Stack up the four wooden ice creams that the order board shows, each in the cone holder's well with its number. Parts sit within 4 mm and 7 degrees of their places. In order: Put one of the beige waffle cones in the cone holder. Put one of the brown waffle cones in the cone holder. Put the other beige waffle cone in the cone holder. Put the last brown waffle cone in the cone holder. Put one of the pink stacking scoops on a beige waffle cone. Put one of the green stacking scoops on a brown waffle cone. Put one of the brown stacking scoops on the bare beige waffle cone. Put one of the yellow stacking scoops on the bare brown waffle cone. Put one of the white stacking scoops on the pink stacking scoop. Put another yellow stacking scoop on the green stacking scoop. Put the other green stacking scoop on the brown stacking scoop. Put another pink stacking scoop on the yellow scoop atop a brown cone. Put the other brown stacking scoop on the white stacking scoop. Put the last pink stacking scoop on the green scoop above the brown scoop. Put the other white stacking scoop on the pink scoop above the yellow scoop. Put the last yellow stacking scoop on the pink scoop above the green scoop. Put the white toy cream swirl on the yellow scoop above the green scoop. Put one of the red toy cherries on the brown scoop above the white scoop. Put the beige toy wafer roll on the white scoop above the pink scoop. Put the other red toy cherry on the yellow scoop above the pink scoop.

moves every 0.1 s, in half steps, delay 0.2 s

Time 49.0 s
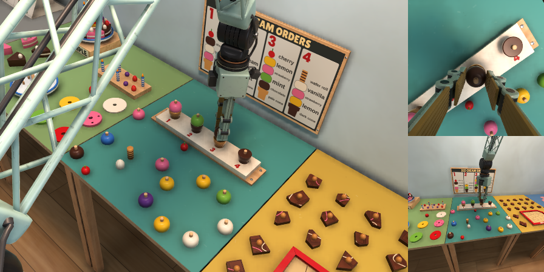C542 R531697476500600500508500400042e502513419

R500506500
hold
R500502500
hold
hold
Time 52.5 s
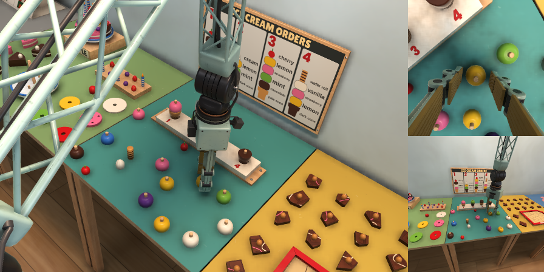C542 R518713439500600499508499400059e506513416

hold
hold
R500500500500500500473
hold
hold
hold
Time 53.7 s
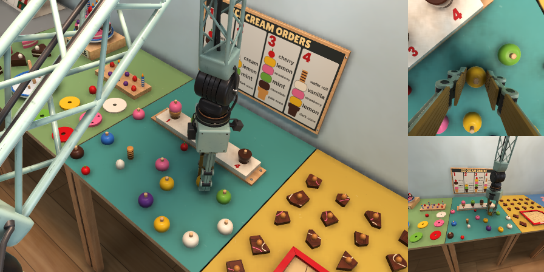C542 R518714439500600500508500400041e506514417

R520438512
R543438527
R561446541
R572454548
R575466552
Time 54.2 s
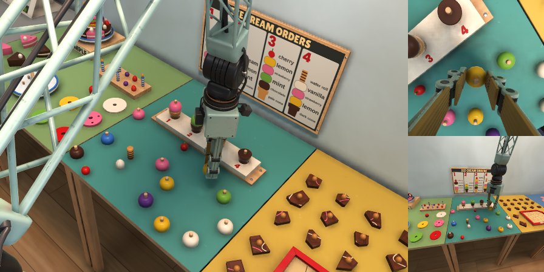C542 R524702442500600500508500400041e506506412

R577472551
R574478548
R568488546
R552502536
R534510524
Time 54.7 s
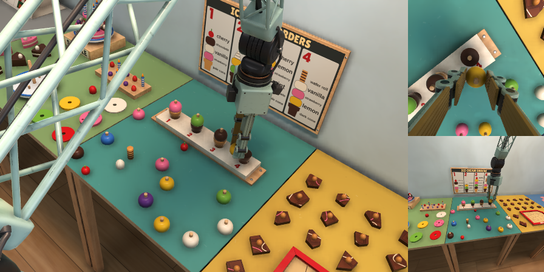C542 R544693455498600499508499400041e512506407

R516510510
hold
hold
hold
hold
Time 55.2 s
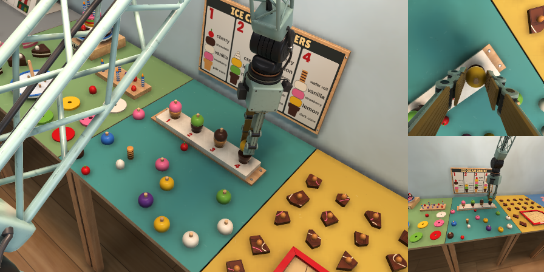C542 R550694460500600500508500400041e516510408

R500508500
R502514499
R502516499
R500514500
R500512500502500499500
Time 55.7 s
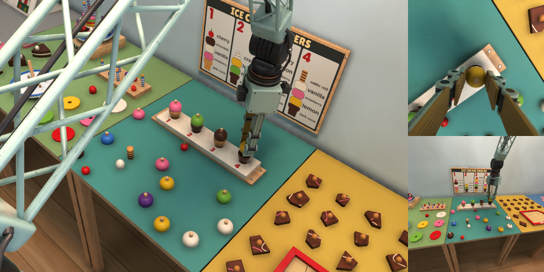C542 R550697459500600499508499400041e516511409

R500514500
R500510500
R500506500
hold
hold
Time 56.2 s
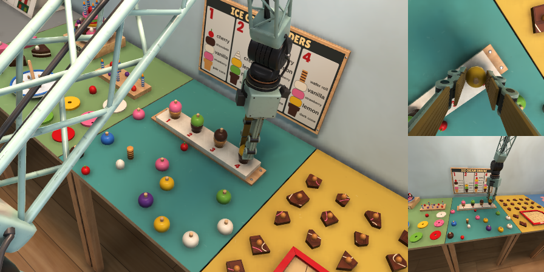C542 R550699459500600500508500400041e517513410

hold
R500502500500500500514
hold
hold
hold
R500496500
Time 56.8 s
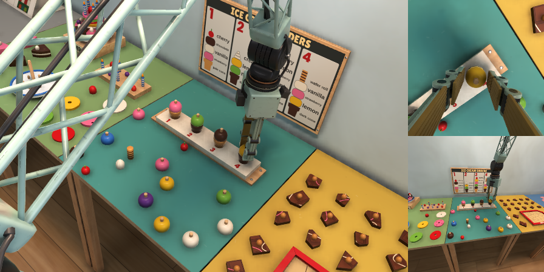C542 R550700459500600500508500400055e517513410

R500472500
R496444495
R486428476
R473434450498500501503
R458460426
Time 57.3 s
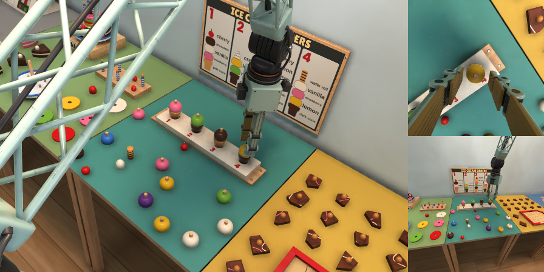C542 R550692458501600500508500400056e515509408

R447486409
R444506401
R444514399
R444518399
R444524401
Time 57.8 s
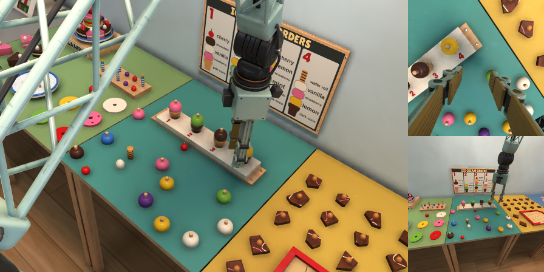C542 R537686437501600501508501400059e510493398

R445526403
R445526403
R445530403
R446532404
R448536406
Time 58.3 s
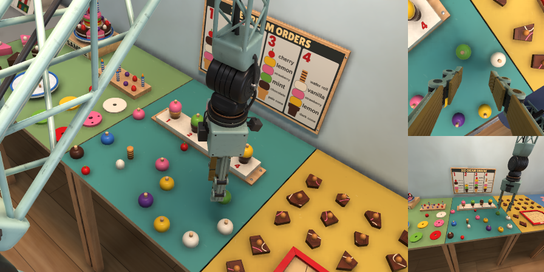C542 R522692411501600501508501400059e511490395

R452538415
R463536435
R476532458
R489518480
hold
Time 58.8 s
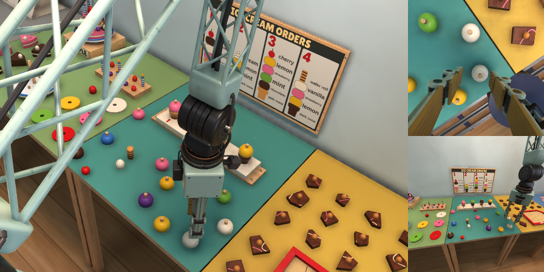C542 R510701390501600501508501400059e516498399

R500500500
hold
hold
hold
R499524498
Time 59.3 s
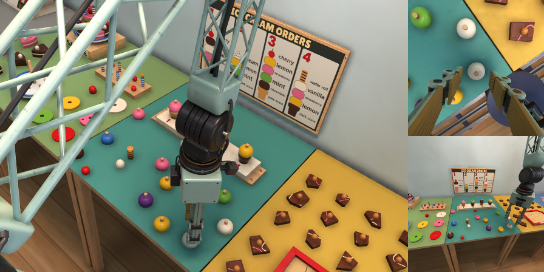C542 R509703389500600500508500400059e518501400

R500548497
R502554499
R500540500
R500524500
R500514500
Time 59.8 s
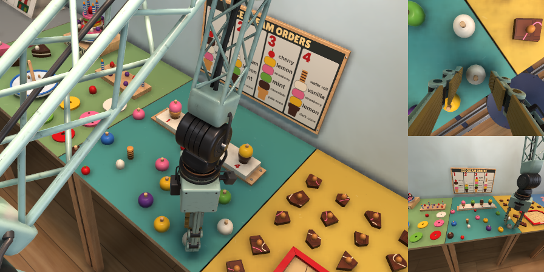C542 R509711388500600499508499400059e521509404

R499506498
hold
hold
R500498500500500500473
hold
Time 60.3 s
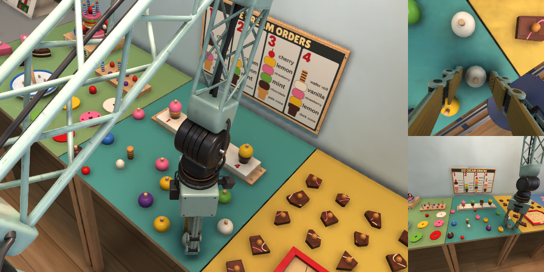C542 R509714388500600500508500400059e523514406

hold
hold
hold
hold
hold
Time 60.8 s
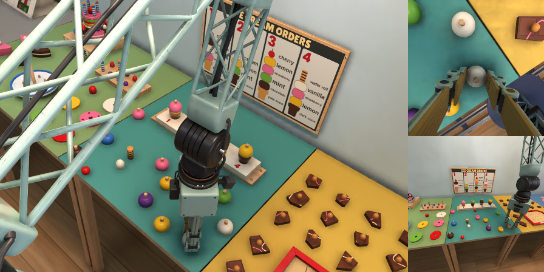C542 R509714388500600500508500400042e523514406

hold
R499480511
R497458528
R491450559500500500500
R488456587
R485462602
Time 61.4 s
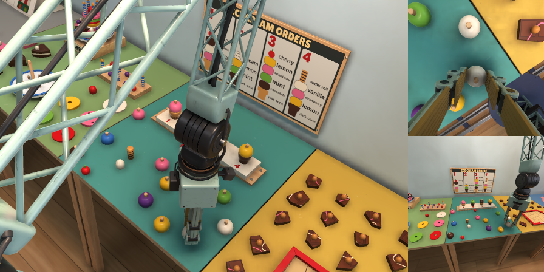C542 R509708392500600500508500400042e519509405

R484464605
R485470607
R489472604
R489472604
R484474608
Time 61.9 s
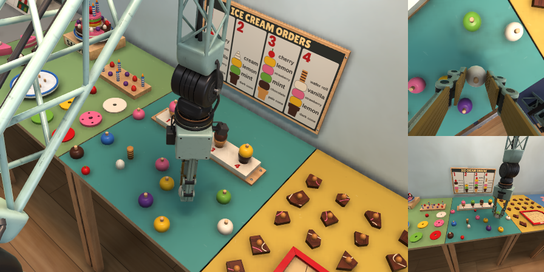C542 R505699420499600499507499400042e500498408

R482476609
R484476608
R484476608
R484478608
R484480608
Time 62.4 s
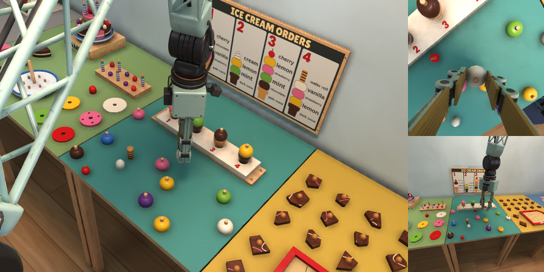C542 R501692448500600498508498400042e488496413

R484482608
R485482609
R485484609
R485486609
R484490611
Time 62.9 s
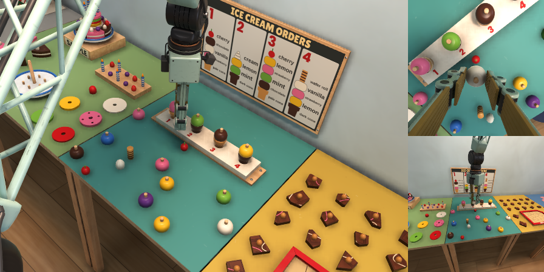C542 R497686477500600498508498400042e479500419

R484496605
R486504598
R489514576
R494520546
R499516521
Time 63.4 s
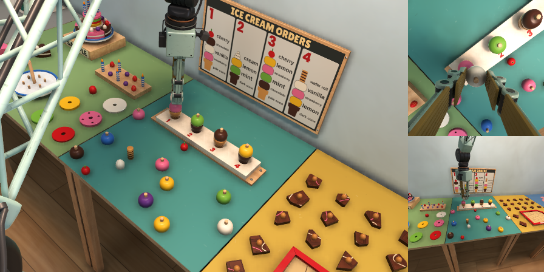C542 R493685504500600498508498400042e474512428

hold
hold
R499500498
hold
R500500500
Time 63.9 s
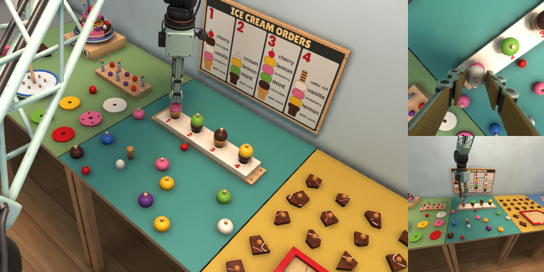C542 R493687508500600500508500400042e473516431

R502504499
R502510499
R502514499
R500516500
R499516498
